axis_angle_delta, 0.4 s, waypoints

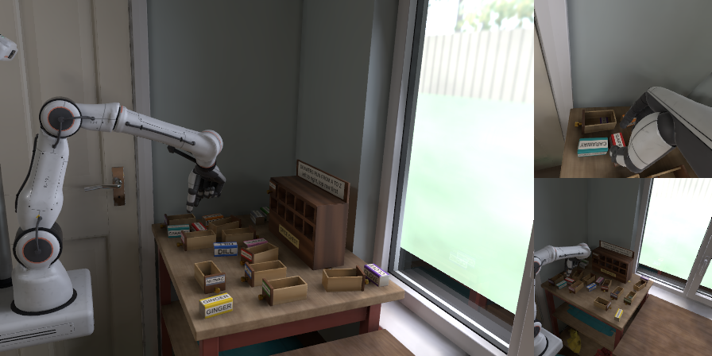R 540 175 121, -24 16 -96, 56 83 0, 25, tips 21 34 177, 22 99 178, 9 62 106, -14 57 94, -30 55 85. Base. Camera 188 -1279 600, 39 89 -25, 92 -39 3

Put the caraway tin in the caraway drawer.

position: -1.3 1.3 -2.0; rotation: 0.00 0.00 1.00 20.8; gripper: 2.5; thumb: 0.0 0.0 0.0; index: 0.0 0.0 0.0; middle: 0.0 0.0 0.0; ring: -0.1 0.0 0.0; little: 0.0 0.0 0.0
